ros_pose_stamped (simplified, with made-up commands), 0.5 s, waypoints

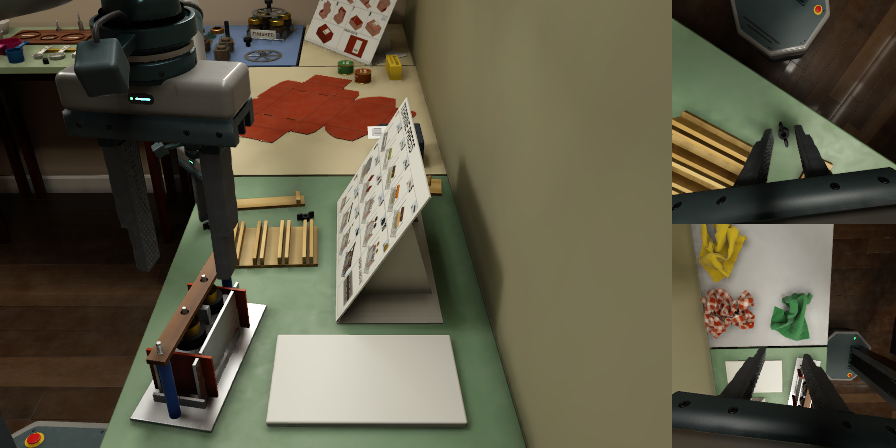R 627 -397 449, 0 0 -100, -99 13 0, 60. L 432 327 22, -1 0 -100, -69 73 1, 36. Base. Camera 780 -819 758, -5 84 -54, 100 5 -1
right_pose: {position: {x: 0.6266, y: -0.3965, z: 0.4486}, orientation: {x: -0.660, y: 0.752, z: 0.000, w: 0.001}}
right_gripper: {position: 0.0600}
left_pose: {position: {x: 0.4324, y: 0.3272, z: 0.0215}, orientation: {x: 0.370, y: -0.929, z: -0.002, w: 0.003}}
left_gripper: {position: 0.0358}
base: {forward: 0.0000, left: 0.0000, turn_left: 0.000}

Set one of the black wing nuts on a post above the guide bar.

right_pose: {position: {x: 0.6263, y: -0.3967, z: 0.4487}, orientation: {x: -0.660, y: 0.752, z: 0.000, w: 0.002}}
left_pose: {position: {x: 0.4324, y: 0.3272, z: 0.0155}, orientation: {x: 0.370, y: -0.929, z: -0.001, w: 0.002}}
base: {forward: 0.0005, left: 0.0003, turn_left: 0.000}
